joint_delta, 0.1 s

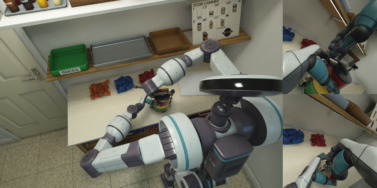R joints 107 6 -104 113 64 -106 143, 529 142 1021, 0 0 -100, 81 -59 0, 18, tips 23 40 153, 34 75 155, 9 81 154. L joints 29 59 -47 115 137 -13 -11, 525 88 935, -12 -96 -25, -99 13 0, 114, tips 21 11 153, 30 -125 155, 6 -123 155. Torso joints 530. Base. Camera -160 389 2036, 56 -14 -81, -27 -96 -2

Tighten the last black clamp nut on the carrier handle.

R500500500499504497499485t500523492i497487496m500489496 L503501499497500494501485t500473504i499508502m500510500
